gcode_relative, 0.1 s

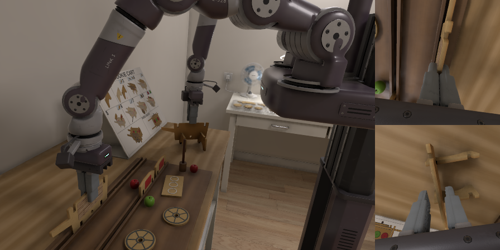R 395 -146 107, 1 0 -100, -49 87 0, 26. L 507 382 71, 0 -1 -100, 100 0 0, 6. Base. Camera 187 820 432, 21 -92 -33, -97 -25 7

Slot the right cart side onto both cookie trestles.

T1 G91 G1 X0.0 Y0.0 Z2.1 A1.1 B-0.3 C2.5 S31.1
T2 G91 G1 X-3.0 Y-5.0 Z11.9 A-0.1 B0.1 C-0.5 S4.9
